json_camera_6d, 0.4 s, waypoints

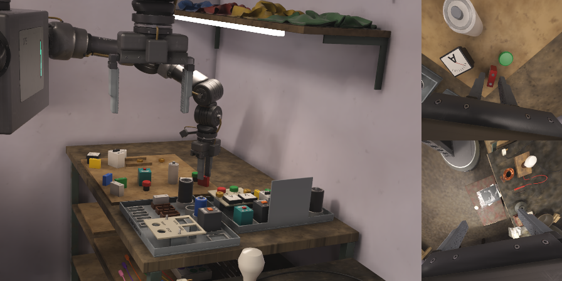R -103 -60 926, -6 97 25, 95 -2 31, 110. L -22 116 1856, -7 97 25, 58 -16 80, 30. Camera 628, 7 -97 -25
{"right": {"position": [-0.103, -0.060, 0.926], "rotation": [-0.300, -0.256, 0.919, 0.952, -0.017, 0.306], "gripper": 0.110}, "left": {"position": [-0.022, 0.116, 1.856], "rotation": [-0.813, -0.196, 0.549, 0.579, -0.162, 0.799], "gripper": 0.030}}

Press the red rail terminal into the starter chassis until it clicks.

{"right": {"position": [-0.103, -0.060, 0.926], "rotation": [-0.301, -0.256, 0.919, 0.952, -0.017, 0.307], "gripper": 0.110}, "left": {"position": [-0.023, 0.127, 1.858], "rotation": [-0.818, -0.194, 0.542, 0.572, -0.165, 0.804], "gripper": 0.000}}
